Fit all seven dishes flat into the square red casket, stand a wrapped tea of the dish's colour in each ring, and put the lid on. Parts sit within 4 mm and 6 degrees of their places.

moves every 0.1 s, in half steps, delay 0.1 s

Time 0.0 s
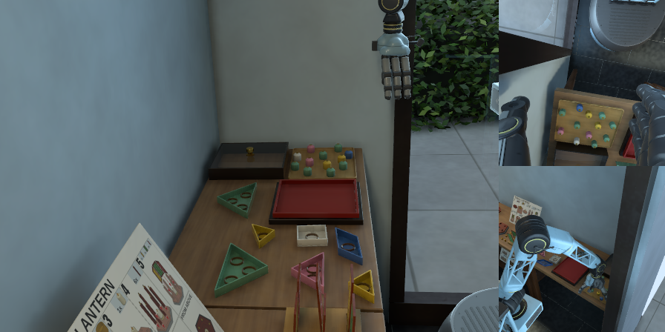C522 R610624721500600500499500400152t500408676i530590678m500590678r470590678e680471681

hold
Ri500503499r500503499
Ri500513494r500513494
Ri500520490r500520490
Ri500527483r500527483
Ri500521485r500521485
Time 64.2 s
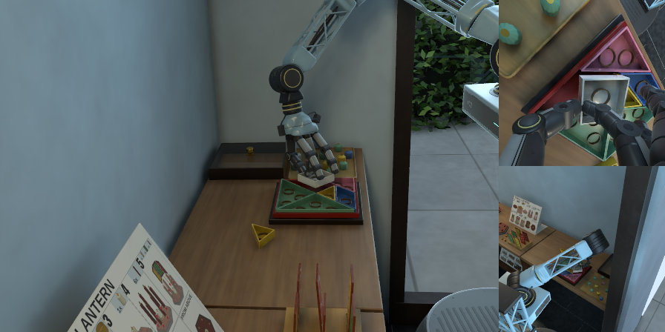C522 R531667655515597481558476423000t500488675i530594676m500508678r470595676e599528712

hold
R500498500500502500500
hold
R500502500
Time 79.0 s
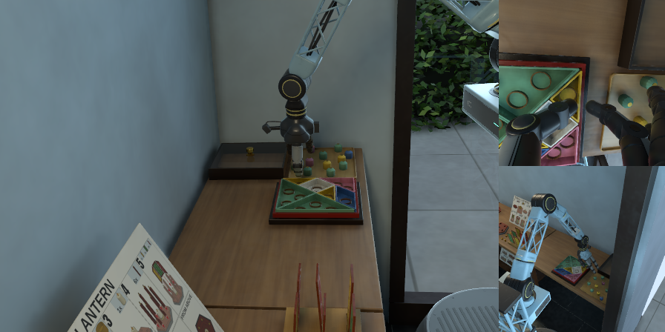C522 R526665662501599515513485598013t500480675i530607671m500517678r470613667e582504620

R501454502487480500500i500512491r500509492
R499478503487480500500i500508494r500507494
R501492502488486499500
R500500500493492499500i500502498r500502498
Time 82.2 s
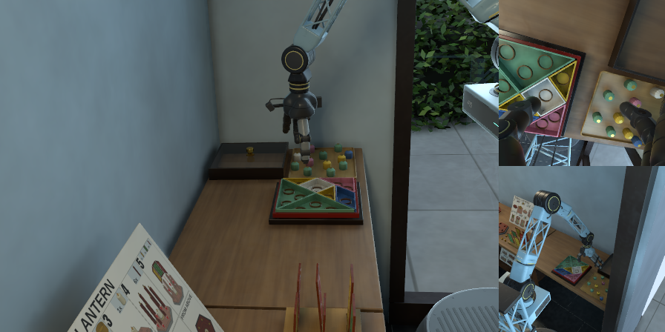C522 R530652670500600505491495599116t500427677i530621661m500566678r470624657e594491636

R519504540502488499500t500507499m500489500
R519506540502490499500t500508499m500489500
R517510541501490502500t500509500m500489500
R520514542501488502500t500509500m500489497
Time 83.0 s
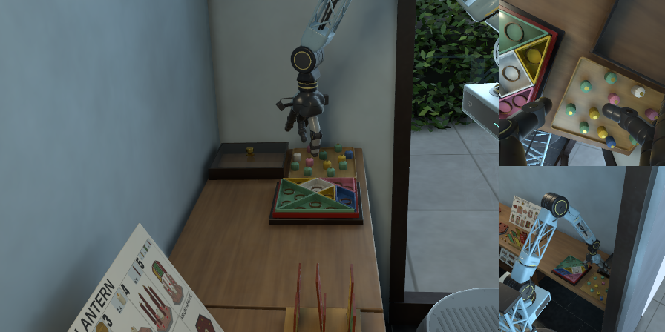C522 R537656686499600507476493597071t500444676i530621661m500538667r470624657e594492648

R520516542500488500500t500510494m500491495
R518516543501490502500t500511490m500497499
R519516540501490502500t500511486m500496500
R519516540500490500500t500510487
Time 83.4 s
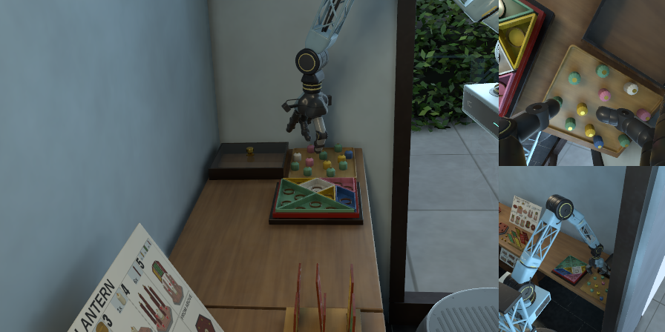C522 R541660695498600507468493595049t500457669i530621661m500530660r470624657e594493655

R520518542500488500500t500510492
R517518541500488500500t500508496
R520516542503490501500t500496505m500497499r500500501
R519514540503490501500t500498503i500501499m500491496r500496504
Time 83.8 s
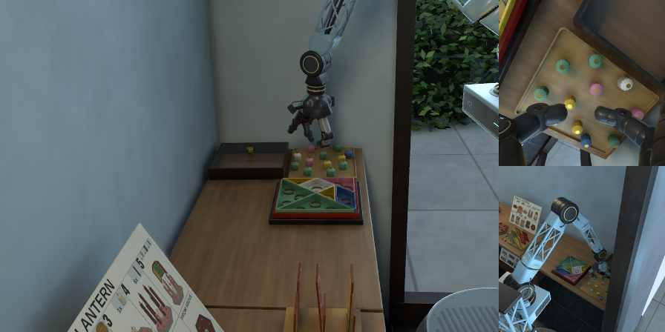C522 R545664704497600507460492591036t500468659i530621661m500527660r470625657e595496665

R519516540500488500500t500497499i500504496m500501500r500501500
R520516542500488500500t500502497m500503501r500501499
R518518543501490502500
R519516540501490502500t500502499
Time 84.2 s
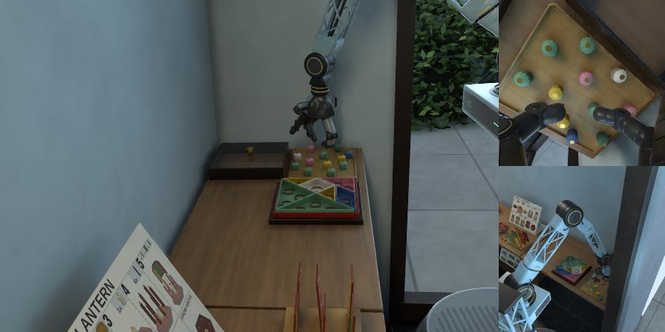C522 R548667712496600507453492588037t500466658i530620661m500526660r470623658e596497671

R519516540500490500500t500503499m500499500
R519516540500490500500t500506498i500503498m500493498r500501499
R516516534500490500500t500503500i500505496m500501500r500503497
R513516527501492502500m500502501r500504496
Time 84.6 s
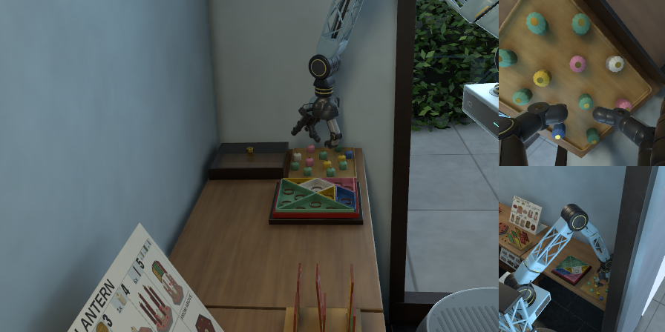C522 R552671721496600507446492584029t500471657i530622659m500523659r470621660e598500681

R508516521
R505516511500498500500
R502514504r500505496
R500512500
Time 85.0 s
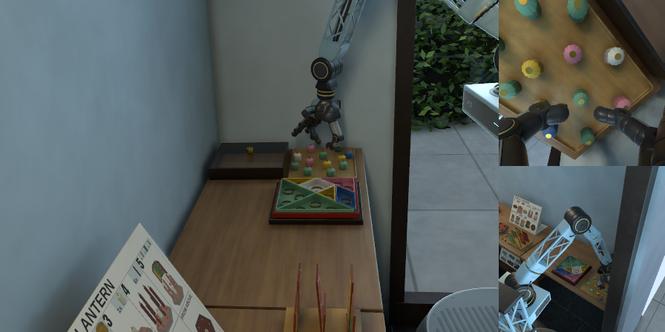C522 R553674724495600507444492583033t500470658i530623658m500526660r470621660e598502685

R499508498i500502498r500503497
hold
hold
hold
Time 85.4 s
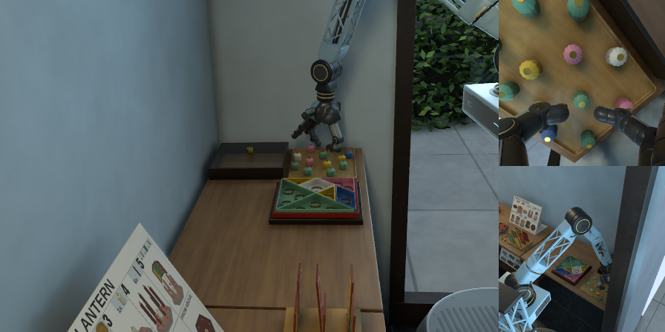C522 R553675723495600507444492583033t500470658i530623659m500526660r470625657e597504685

R498506501
R496510502
R496518502
R498522501t500502500i500502498m500498500
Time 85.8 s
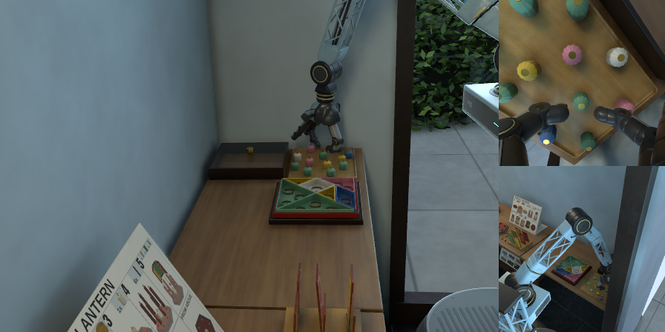C522 R552677724495600507444492583033t500470658i530623659m500526660r470625657e597505685

R499522498t500505500m500495500
R500516500503500501500t500505500m500495500
Rt500504500m500495500
R500502500t500503500m500495500
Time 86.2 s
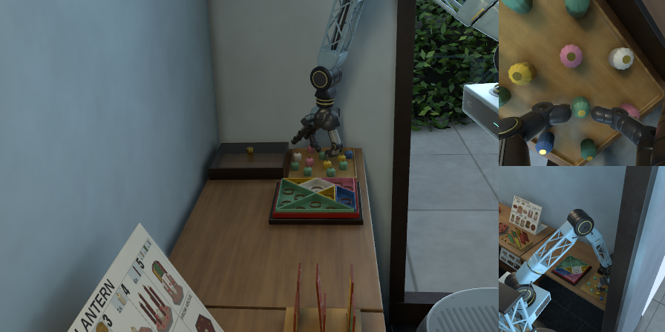C522 R552681724495600508444491582024t500474658i530622659m500522660r470625656e594507686

Rt500503500m500495500
Rt500503500m500495500
Rt500500499m500498499r500499501
Rt500501498i500499500m500496497r500495505
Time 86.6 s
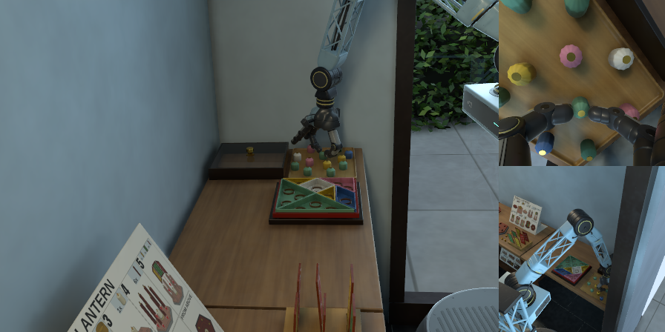C522 R552680724495600508444491582019t500476659i530622659m500518661r470625657e594508686

R500500500i500497503r500493506
Rt500503499i500496504m500495498r500493506
R500498500i500497502m500496499r500493506
R500486500i500497503r500493505
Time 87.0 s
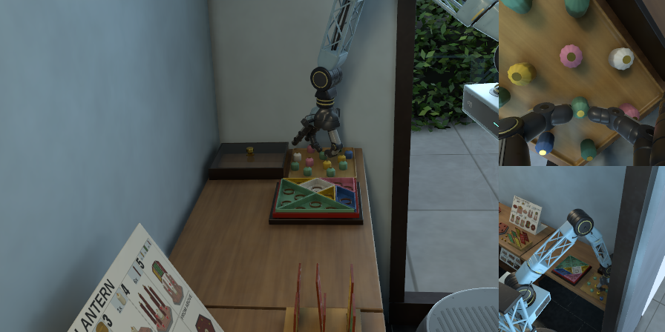C522 R552680724495600508444491582018t500476658i530618663m500518660r470618663e594508686

R499470498i500498501r500495503
R495448485500496500500
R490438465499490498500i500498501m500495498r500495503
R478448433500480500500i500495503r500494504
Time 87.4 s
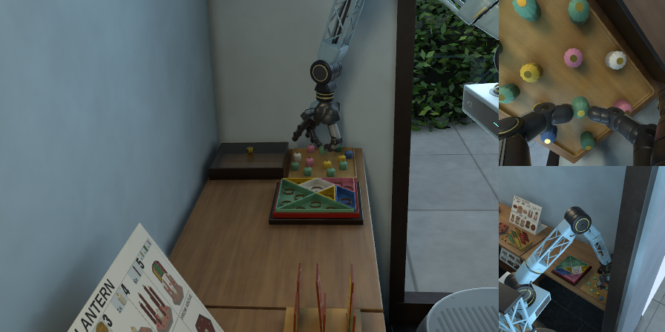C522 R552673722495600508443491581018t500476658i530613666m500518660r470612667e597503684

R468470404500472500500i500494504
R463490383499468498500i500494504
R457496375499464498500
R457500370497464499500
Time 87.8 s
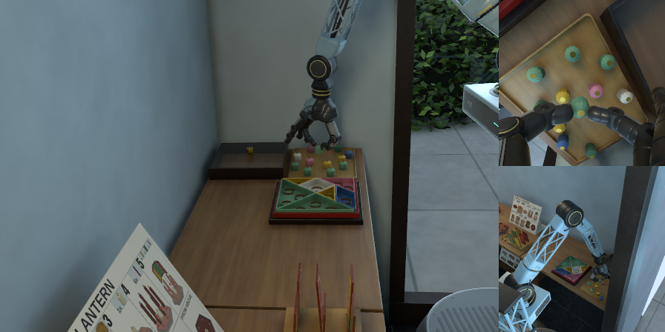C522 R545667702494600507428491568018t500476658i530607670m500518661r470606671e597497672

R457500370498464501500
R459500369500464500500
R459500369500462500500
R459500369498462501500e482502447
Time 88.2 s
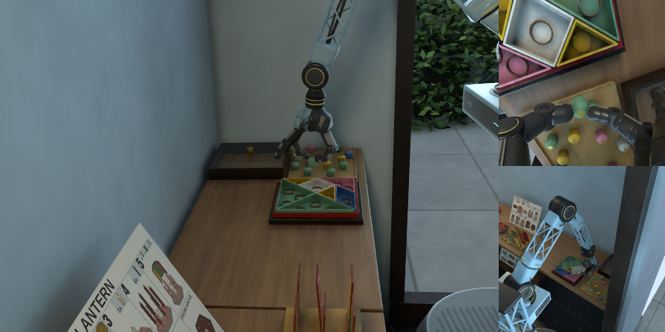C522 R537667675492600505412491547018t500476658i530606671m500518661r470606671e593496659

R458500372498464501500e483504449
R459500374498464501500e482508447
R461500379500466500500e482510447
R468502403500472500500e485512458
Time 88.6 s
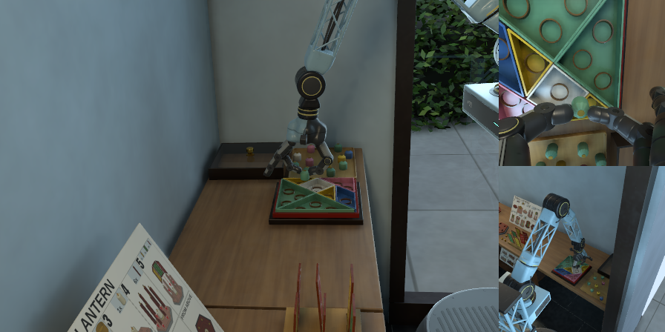C522 R528667645491600502402491520018t500476658i530606671m500518661r470606671e588497644

R477506431499480498500e486512471
R487512462498488501500e487512486
R495514485498496501500e489510496
R501510497e495506503
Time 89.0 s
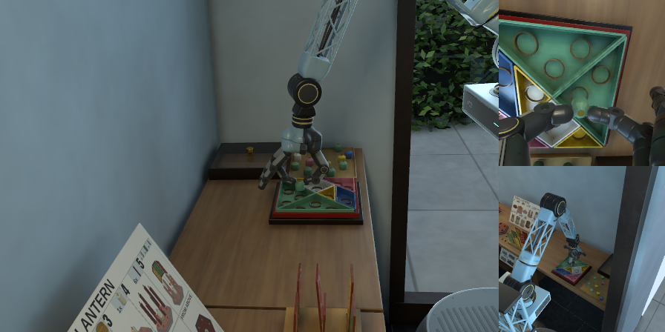C522 R524669635491600501401491510018t500476658i530606671m500518661r470606671e586499639

Re499502503
hold
hold
R500504500
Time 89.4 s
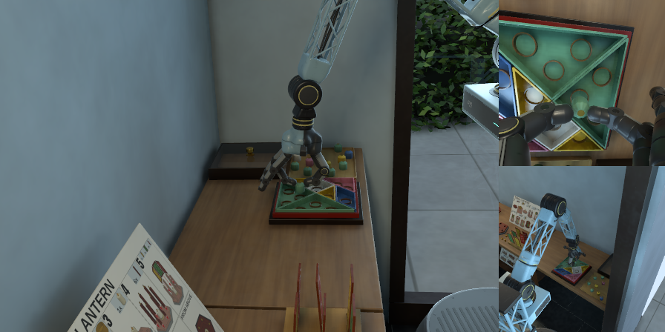C522 R524670635491600501401491510018t500476658i530606671m500518661r470606671e585499639

R498510501
R498520501
R500526500
R500522500
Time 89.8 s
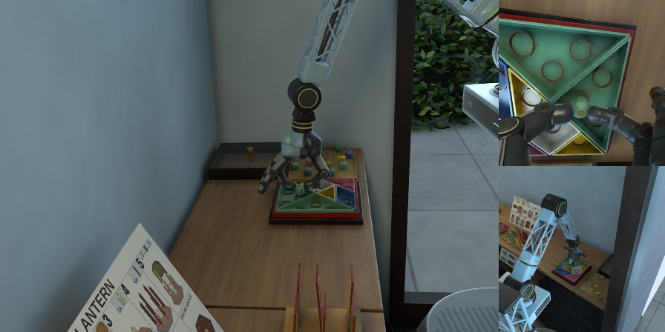C522 R524673635492600501401492510018t500476658i530606671m500518661r470606671e584501639

R500514500
hold
hold
hold
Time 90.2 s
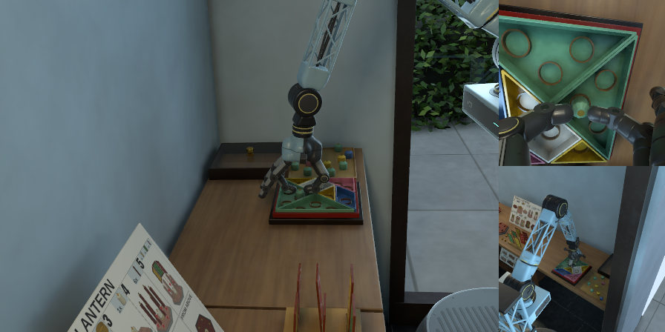C522 R524676635491600501401491510018t500476658i530606671m500518661r470606671e582503639

Rt500502499m500496498
R500498500t500501500m500499499
Rt500499500m500501500
R500496500
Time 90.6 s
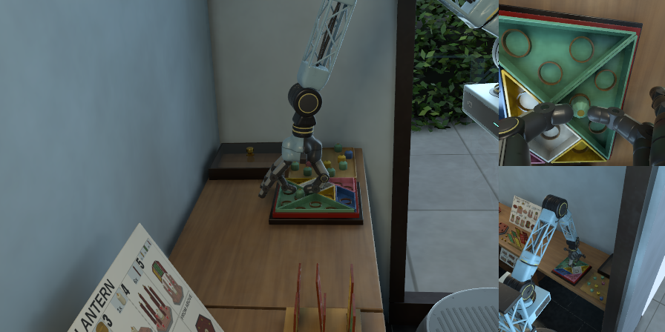C522 R524675635491600501401491510018t500476658i530606671m500518660r470606671e582503639

R500488500t500498500m500502500
R501478502i500508495m500503500r500508495
R507474510500498500500t500496500i500513491m500506500r500513491
R514476525t500494500i500513490m500507500r500514490
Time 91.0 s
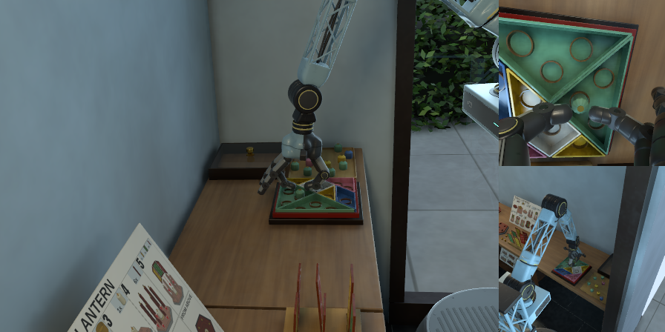C522 R524672635491600501401491510022t500475658i530610668m500520660r470610668e583502639

R531486552t500496500i500510492r500510492
R548496579500498500500t500498500i500507494r500506495
R561500602r500504497
R566500613500498500500i500503498
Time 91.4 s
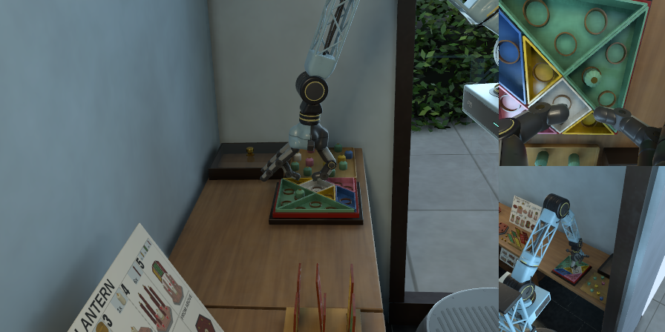C522 R531670648491600501401491509033t500470658i530623659m500526661r470623659e588498646

R570500617500496500500
R572500616r500501499
R570498615499496498500r500502498
R570498615
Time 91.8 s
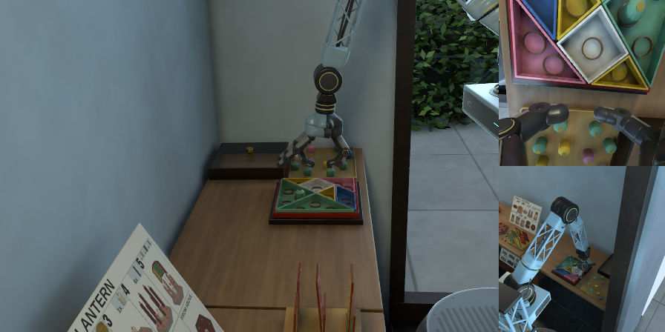C522 R545670672491600500401491506033t500470658i530625657m500527661r470623659e595495664

R569500614500498500500
R568500612500498500500r500503497
R565502611500496500500
R565504611
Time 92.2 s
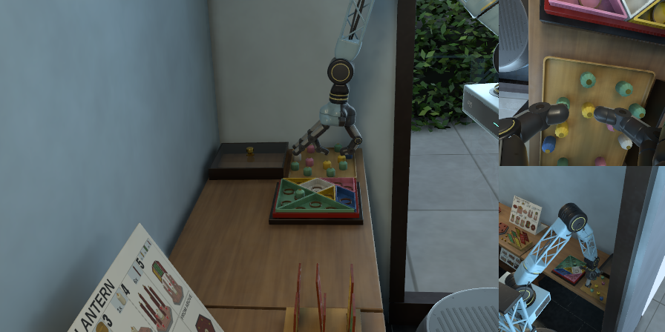C522 R559670695491600500400491504033t500470658i530625657m500527661r470622659e607494682

R565512606502498499500
R561520597502498499500
R545524576500498500500
R529520553
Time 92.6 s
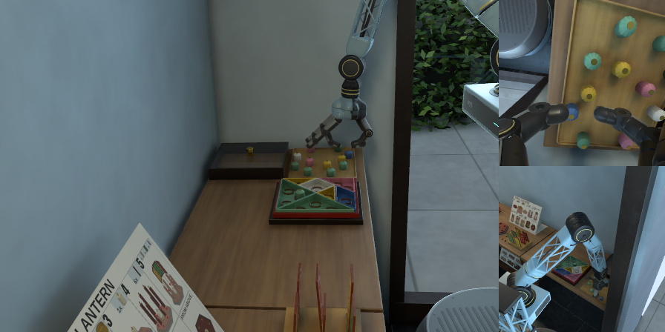C522 R572673716491600500400491502033t500470658i530625657m500527661r470622659e618496699

R516512525
hold
hold
hold
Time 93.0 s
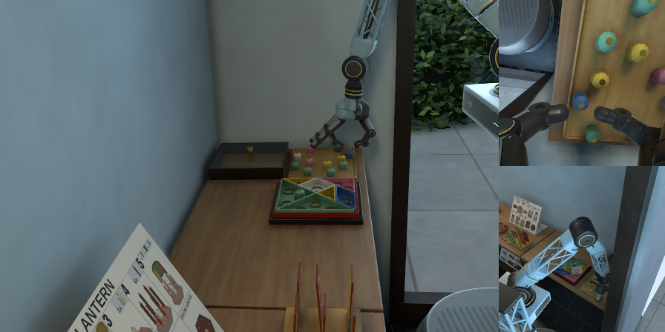C522 R574675721491600500400491501033t500470658i530625657m500527661r470622659e621499705

R498504501
R496510502
R498518501
R498524501t500502500m500498500r500503498
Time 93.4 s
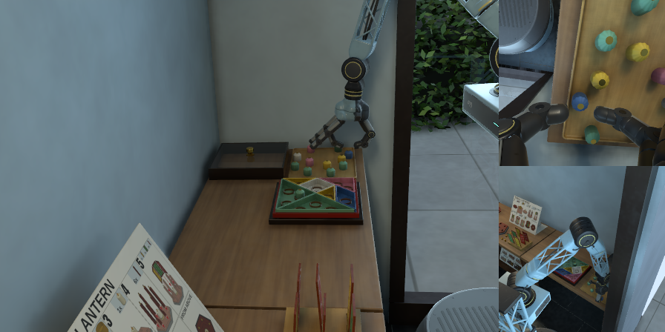C522 R574676722491600500400491502033t500470658i530625657m500527661r470622659e620500705

R499520498t500505500m500494500
R497514499t500505500
Rt500504500m500494500
Rt500503500m500494499
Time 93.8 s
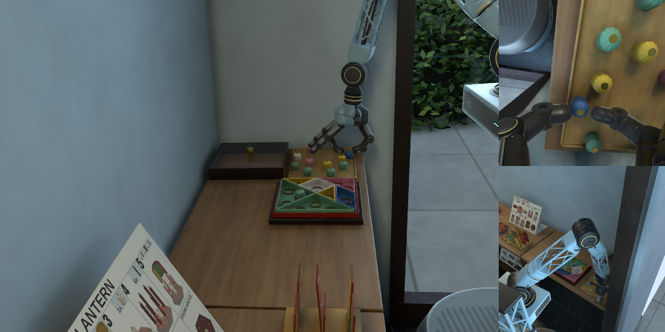C522 R574680722491600500400491502024t500474658i530625657m500521661r470624657e618503706

Rt500503500m500494500
R502500499t500504500m500495500
Rt500500499m500498499
Rt500501498i500496503m500496497r500495504
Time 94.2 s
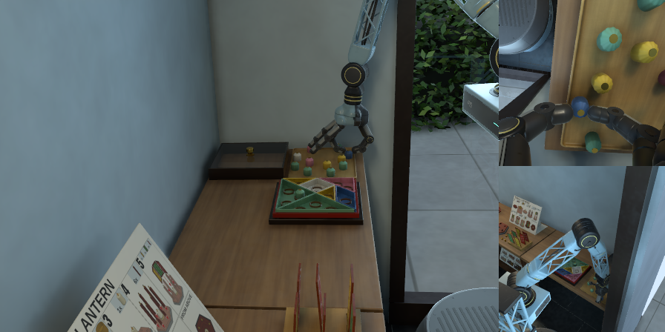C522 R574680721491600500400491502018t500476659i530625657m500518661r470625657e618503706

Ri500493506r500493506
Rt500504499i500493506m500495498r500492506
R500498500t500504499i500492506m500495498r500492506
R500486500i500492506r500492506
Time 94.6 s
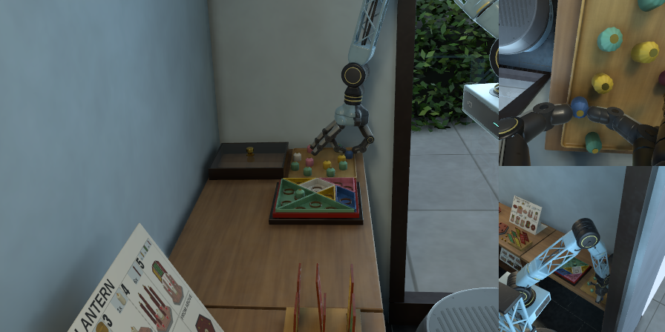C522 R574680721491600500400491502018t500476658i530618663m500517661r470617663e617503706

R500472500i500494504r500494505
R499450494502498499500i500494504r500493505
R495438485500496500500
R489448459500490500500i500496503
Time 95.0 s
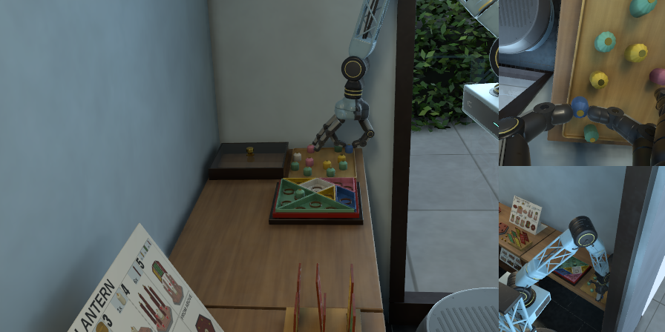C522 R574673721491600501400491501018t500476658i530610669m500517661r470609669e620499704

R487470431499482498500
R479488399499474498500
R474496379500468500500i500500499r500498501
R475500371500466500500
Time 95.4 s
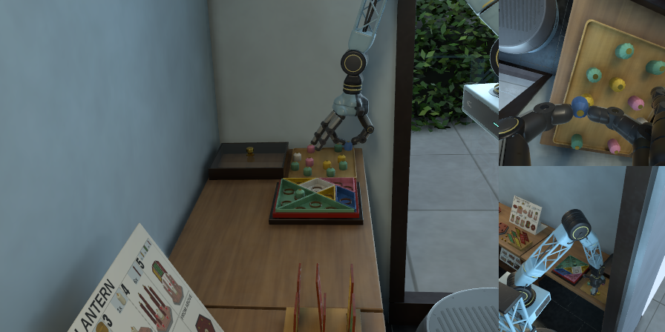C522 R571667705491600499401491487018t500476658i530607671m500517661r470607670e621492695

R475500366499466498500i500500499
R473500367499466498500i500499501
R473500367498466501500
R473500367498466501500
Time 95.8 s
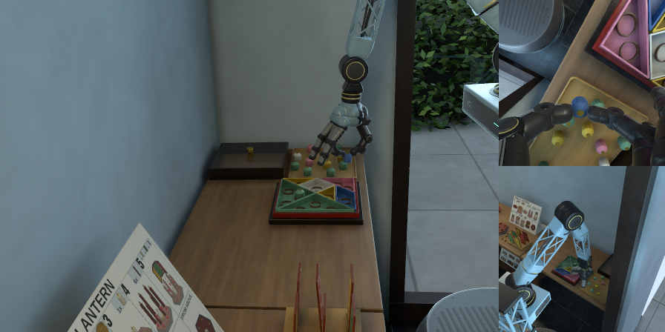C522 R566667678492600497407492463018t500476658i530606670m500517661r470605671e611490680

R473500367498466501500
R473500367500466500500
R474500369500466500500
R475500371500468500500
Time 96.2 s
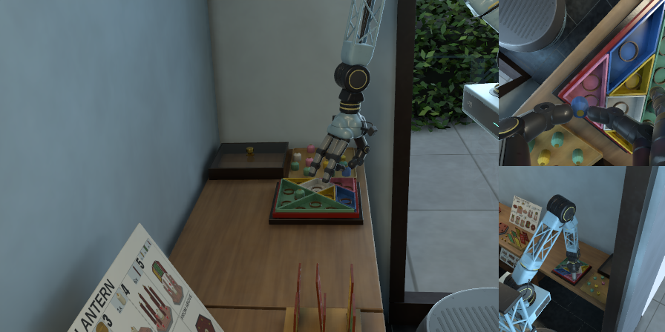C522 R560667650493600496419492442018t500476658i530605671m500517661r470605671e602489663

R476500379498470501500
R480502401498474501500
R487506429497482499500
R494510463499490498500
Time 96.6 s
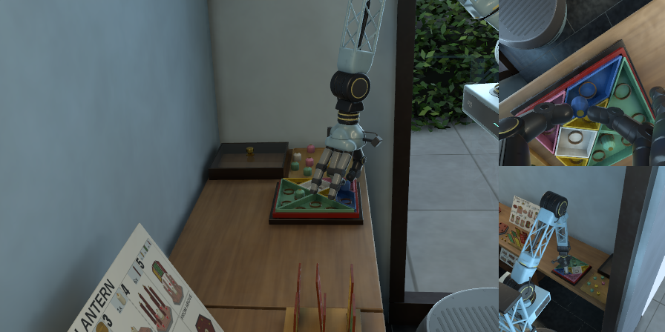C522 R556668626494600494433492426018t500476658i530605671m500517661r470605671e596490647

R496514486500496500500
hold
hold
hold
